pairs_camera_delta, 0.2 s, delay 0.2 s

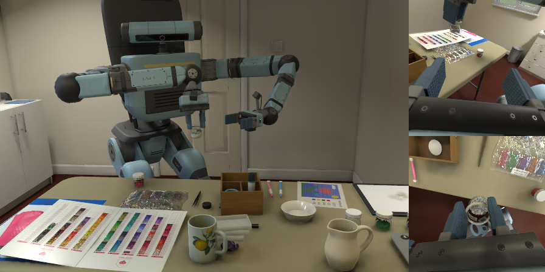R -29 -37 1229, 10 100 3, -97 10 -22, 35. L 123 -57 1413, -86 16 -49, -51 -20 84, 94. Camera 505, -3 -97 -25

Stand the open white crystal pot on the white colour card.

R: position x=-46 y=+51 z=-90 rotation rx=+0.5 ry=-1.6 rz=-0.7 grip=-5 | L: position x=+15 y=-6 z=+8 rotation rx=-0.1 ry=+0.2 rz=+0.0
